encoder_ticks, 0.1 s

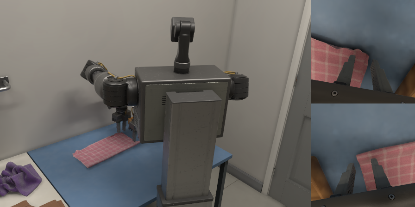R joints 73 -15 -103 72 -72 -18 141, 446 112 835, 10 7 -99, -57 82 0, 32. L joints 87 17 -123 80 -57 2 10, 556 191 835, 0 2 -100, 58 -82 -1, 32. Torso joints 800. Base. Camera -1062 354 1755, 89 -20 -41, -21 -98 4
2881,1881,882,2864,1223,1841,3647,32,3039,2239,649,2963,1399,2069,2167,32,800,0,0,2048

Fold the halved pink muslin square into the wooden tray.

2871,1867,874,2821,1227,1859,3622,32,3023,2231,645,2932,1406,2084,2149,32,800,0,0,2048
